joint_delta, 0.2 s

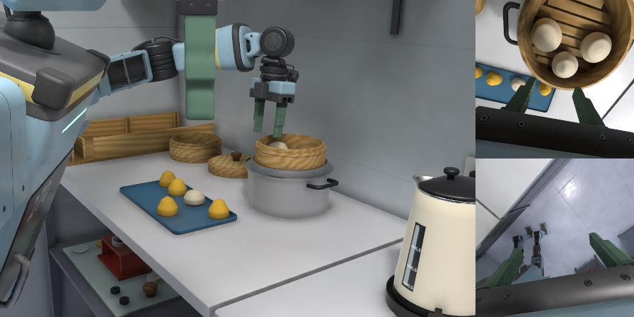R joints 20 125 38 106 -46 106 -144, 343 -363 412, 0 0 -100, 0 -100 0, 110. L joints 126 58 -90 83 100 -103 58, 522 408 200, -9 -6 -99, 53 -85 0, 62. Torso joints 429. Base. Camera 336 -792 477, 9 96 -28, 100 -9 2

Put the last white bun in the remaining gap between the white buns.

R499500500500499499500500 L522590489640506505544500 B500500500
